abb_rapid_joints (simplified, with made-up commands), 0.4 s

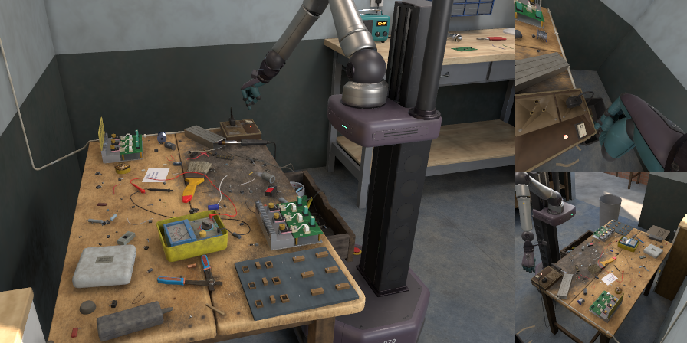R joints 87 50 24 100 -127 2 100, 308 -491 95, 0 1 -100, 64 -76 0, 0, tips 22 45 81, 17 48 125, 6 44 74, -10 40 66, -22 39 59. Torso joints 692. Base. Camera 722 1244 714, -22 -86 -46, -97 25 -1
MoveAbsJ [86.7,49.7,23.6,100.4,-127.0,2.5,100.1], v10, fine, tool0;
g_MoveTo 0.0;
Set_thumb [21.5,44.5,80.8];
Set_index [17.2,47.9,124.5];
Set_middle [5.9,43.6,74.2];
Set_ring [-10.1,40.0,66.0];
Set_little [-22.2,38.7,59.4];
Set_torso [692.2];
Set_base [0.0,0.0,0.0];

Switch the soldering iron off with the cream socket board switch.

MoveAbsJ [88.8,54.6,28.9,100.3,-129.3,8.3,99.5], v60, fine, tool0;
Set_thumb [21.4,44.4,80.8];
Set_index [17.0,47.7,124.8];
Set_middle [5.7,43.7,74.6];
Set_ring [-10.1,40.0,65.9];
Set_little [-22.2,38.7,59.3];
Set_base [0.0,0.1,0.0];
